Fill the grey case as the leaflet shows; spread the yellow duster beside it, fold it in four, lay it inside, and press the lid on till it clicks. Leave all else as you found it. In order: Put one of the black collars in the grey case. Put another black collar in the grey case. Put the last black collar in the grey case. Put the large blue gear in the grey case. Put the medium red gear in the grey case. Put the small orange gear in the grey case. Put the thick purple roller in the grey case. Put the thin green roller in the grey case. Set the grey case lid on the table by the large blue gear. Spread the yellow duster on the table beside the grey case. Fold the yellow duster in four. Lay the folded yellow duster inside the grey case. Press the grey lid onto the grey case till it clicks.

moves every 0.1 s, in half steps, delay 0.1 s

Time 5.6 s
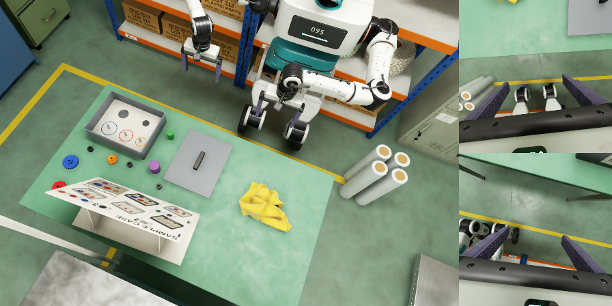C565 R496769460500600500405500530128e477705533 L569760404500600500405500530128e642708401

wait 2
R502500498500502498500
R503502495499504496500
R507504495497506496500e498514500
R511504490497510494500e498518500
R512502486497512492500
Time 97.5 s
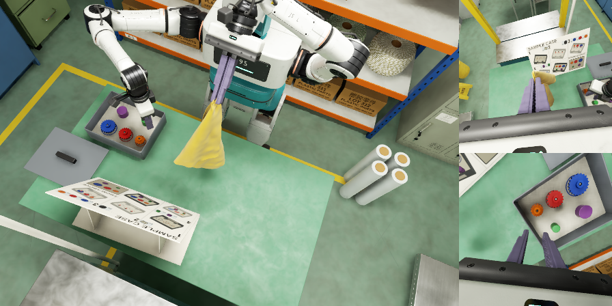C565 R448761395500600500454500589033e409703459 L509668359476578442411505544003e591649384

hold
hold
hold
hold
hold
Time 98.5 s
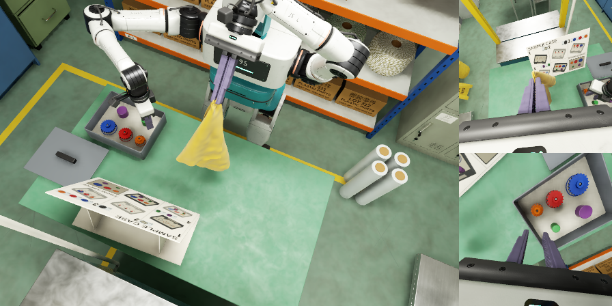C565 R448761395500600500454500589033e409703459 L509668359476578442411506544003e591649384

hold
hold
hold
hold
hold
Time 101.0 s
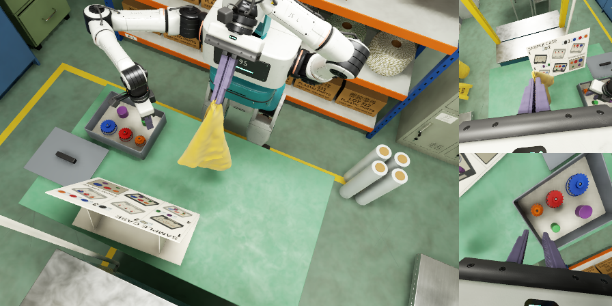C565 R448761395500600500454500589033e409703459 L509668359476578442411506544003e591649384

hold
hold
hold
hold
hold
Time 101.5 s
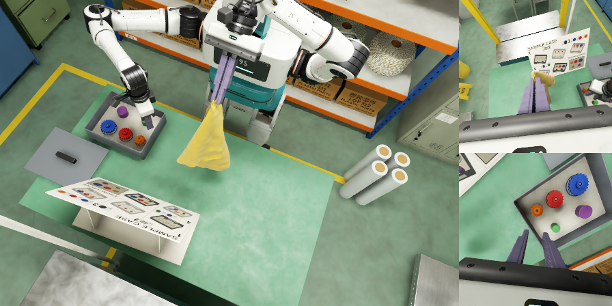C565 R448761395500600500454500589033e409703459 L509668359476578442411506544003e591649384

hold
hold
hold
hold
hold
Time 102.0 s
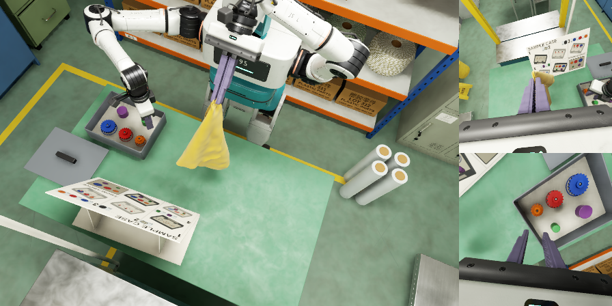C565 R448761395500600500454500589033e409703459 L509668359476578442411506544003e591649384

hold
hold
hold
hold
hold
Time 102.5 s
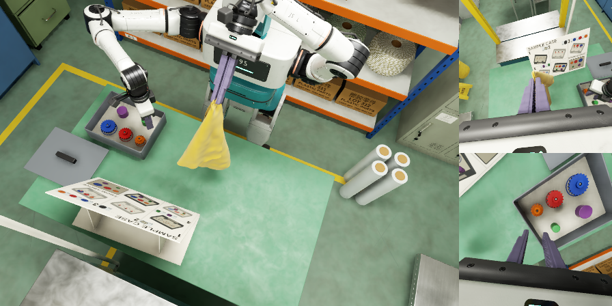C565 R448761395500600500454500589033e409703459 L509668359476578442411506544003e591649384

hold
hold
hold
hold
hold
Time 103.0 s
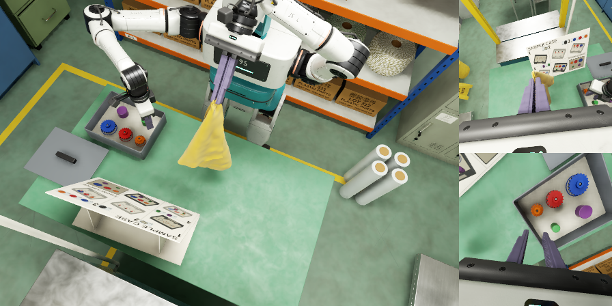C565 R448761395500600500454500589033e409703459 L509668359476578442411506544003e591649384

hold
hold
hold
R511502492500496500500
R524504484500490500500
R544508472500484500500
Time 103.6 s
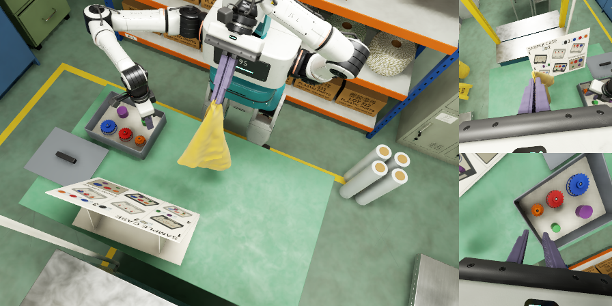C565 R449762395500600500453500588033e409703458 L509668360476578442411506544003e591649384

R559512464500478500500
R566512459500474500500
R564512459500476500500
R549510467500482500500
R531506479498488500500
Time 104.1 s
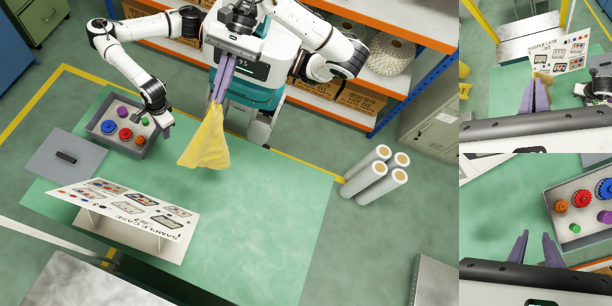C565 R464764385500600500436500577033e415702441 L509668359476578442411506544003e591649384

R515502491
hold
hold
hold
hold
hold
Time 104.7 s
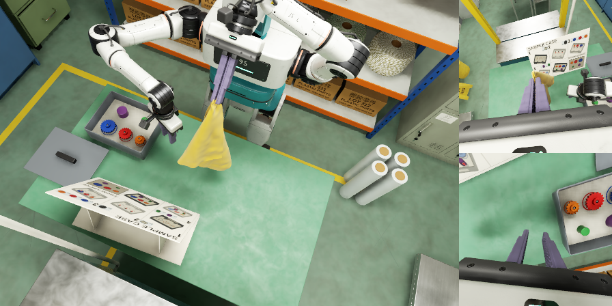C565 R469765383500600499432500574033e417703437 L509668359476578442411506544003e591649384

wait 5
L504514499e510500498
L508528499502500500500e517504493
L514544498504498499500
L516560497506498499500
L518566497
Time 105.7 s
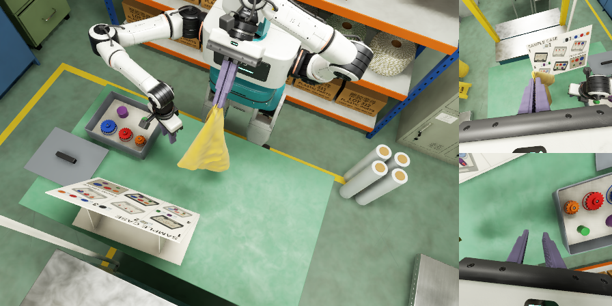C565 R469765383500600499432500574033e417703437 L511674359476578443410505544003e594650383

L518566499506498499500
L520564501506498499500
L522562498506498499500e527518481
L531556491508496499500
L542548485508496501500
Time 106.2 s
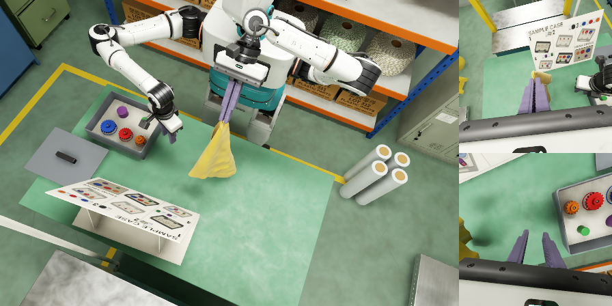C565 R468765383500600499432500574033e417703437 L516692359478581445409504542003e601656376

L553540479508494501500
L559532474508492501500
L561528474506492501500
L561530474506492501500
L561530474508492501500e559530498
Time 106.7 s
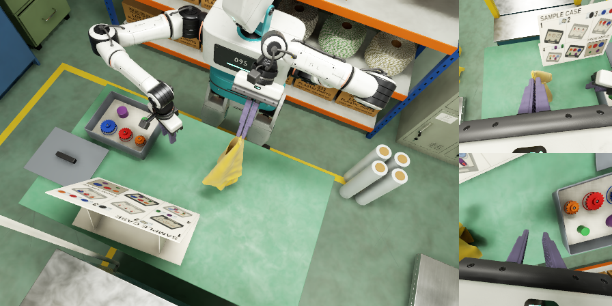C565 R468765383500600499432500574033e417703437 L530702353479584450407499537003e615665371

L559532474508492501500
L559536476508494501500
L561542474508492501500
L564548471510492498500
L566552471512492498500
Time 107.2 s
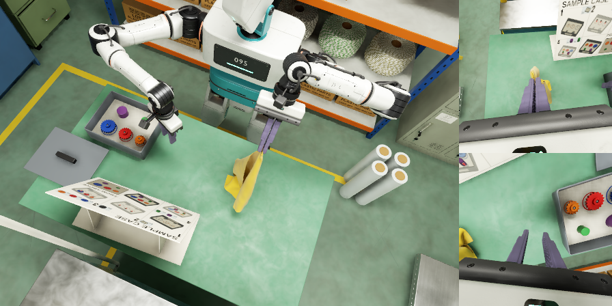C565 R468765383500600499432500574033e417703437 L547712346481587455405495530003e631675371

L564556473512492498500
L564558473512492498500
R505502495 L562556471512492498500e546540519
R514504488500498500500 L561558474512492498500
R534510470502494500500 L557556476510492496500
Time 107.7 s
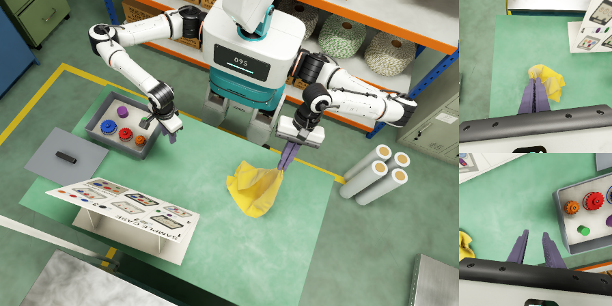C565 R469765382500600499432500574033e417702437 L565728339485592465403493523003e645689374

R553516455500490500500e537498443 L549554478510494496500
R568520444500488500500e551498431 L538544482510496496500
R571520440500486500500 L528536487508496497500
R573522437498486500500 L525534490506496499500
R573522437498488500500 L523534490506498499500
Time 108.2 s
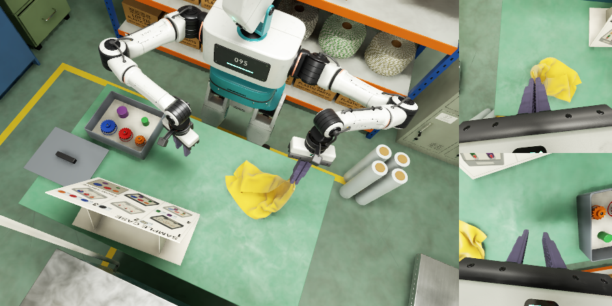C565 R484770370500600501426499567033e429703421 L577741334489596473402494517003e652697378

R575520439498488500500 L523534490506498497500
R573520439498486498500 L525534490506496497500
R569520440498488498500 L523532490506496499500
R564520445498488500500 L521530492506498499500
R548514460498490500500 L515522493
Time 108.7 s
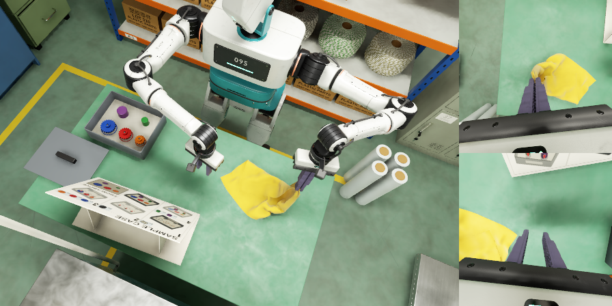C565 R504776354500600501418500558033e450707405 L584751331491597478401494514003e655701380

R530508475 L510512496502498498500
R512502488498498498500 L504504499
L500502500502500500500
R500500498
hold
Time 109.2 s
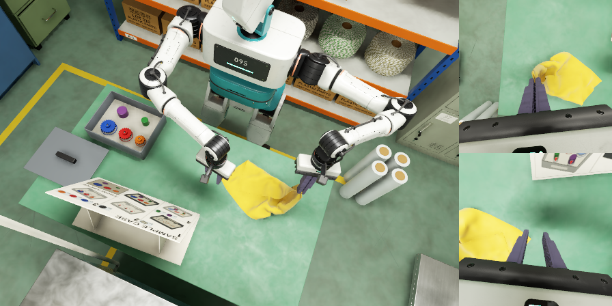C565 R512778348500600500415500553033e459708402 L586754330492598481401495513003e655702380

R500502502
R507506505500494500500
R514514510500484500500
R523524516500476500500
R530530521500470500500
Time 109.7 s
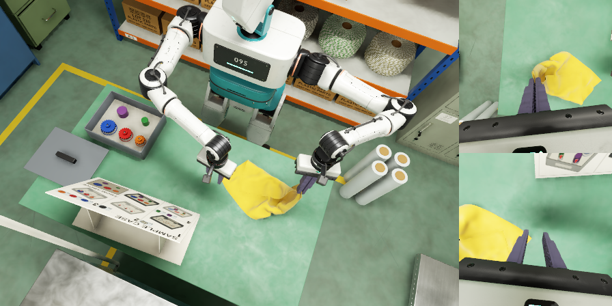C565 R513779349500600500413500549033e460709401 L586754330492598481401495513003e655702380

R532536521500468500500
R528540520500472500500
R516542513500482500500
R505540505
R500532500
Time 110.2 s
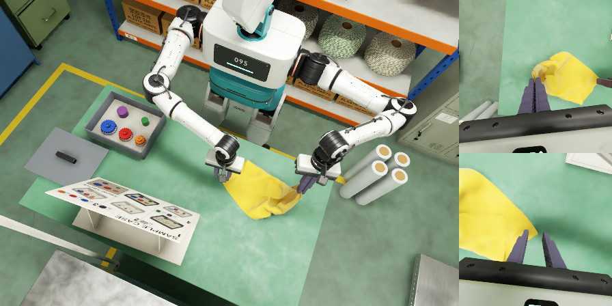C565 R520789354500600500403500525033e462714401 L586754330492598481401495513003e655702380

R500522500
R500510500
R498506500500500500467
hold
hold
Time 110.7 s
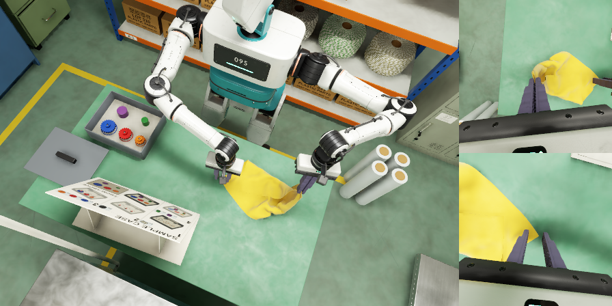C565 R520794354500600499403501525033e462716401 L586754330492598481401495514003e655702380

R498506500
hold
hold
hold
hold
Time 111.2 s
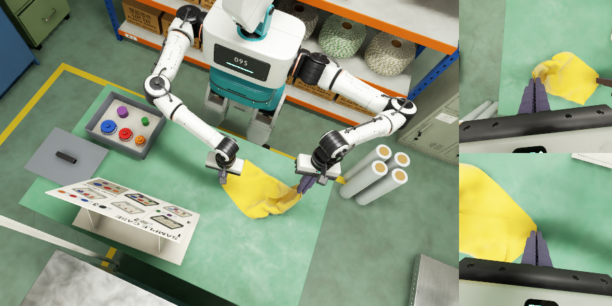C565 R521794354501600499403501525002e462716401 L586754330492598481401495513003e655702380

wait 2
R493496505500502502500 L496494503
R486482511500504502500 L493488507502500500500
R475458520498508500500 L487478516504498497500
R467438532496510501500 L480470524506498497500
R461426537496512501500 L474464529506498497500
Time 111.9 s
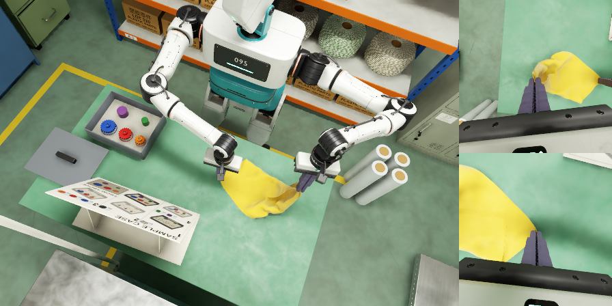C565 R517789356500600499404500528001e458714402 L585751332493598482401495513003e654701379

R460422539496512503500 L475464531508496499500
R460422541496512503500 L475464535e482472491
R461424547498514502500 L476464536504498499500
R458422552498514500500e454450540 L476462540504498499500
R457420556498514500500 L475462543
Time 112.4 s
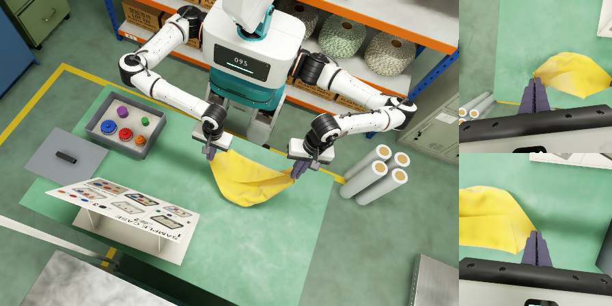C565 R507768367498600493408501539001e443702410 L578741341495599486401496510003e649694376

R457420560498514500500 L475462547500498500500
R458422562496516501500 L476464551500496500500
R458422562496516501500 L476464551500496502500
R458422562498514500500 L476464551498498502500
R458422564498514500500 L474464551498498502500
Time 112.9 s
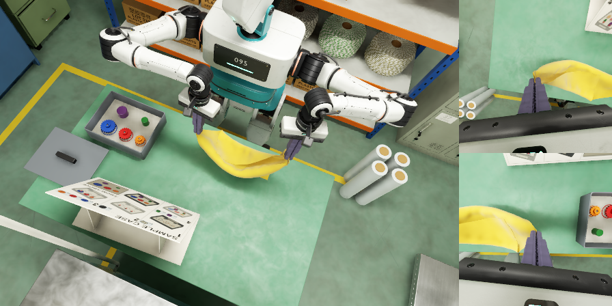C565 R494747383497599489414503551001e430690424 L571731354495599486400496508003e645688374

R458424564496516501500 L474464551
R456424564496516503500e475462567 L476464551500498500500e478460504
R458424566498514502500e481450578 L478464550500498500500
R469434572506514497500e486460573 L485472559506496499500
R481454578513512494500e487482555 L495486570513496496500
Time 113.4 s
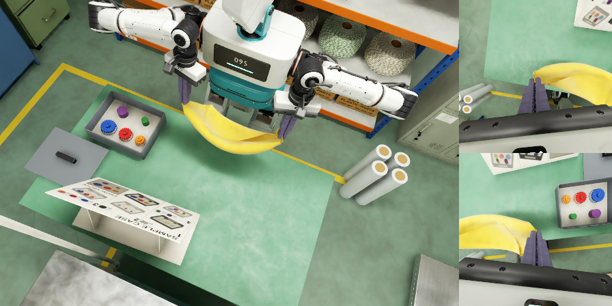C565 R482726400495599485422506562001e421679443 L564721367494599485400495506003e639678374

R501484581523508492500e491496530 L510504575523498490500
R520508582533504489500e493504509 L523518577532500487500
R529522578536502486500e494512499 L531526576536500486500
R532528574536500484500e493518495 L532530572536500486500
R529536564532500487500e491524493 L529538564532500487500
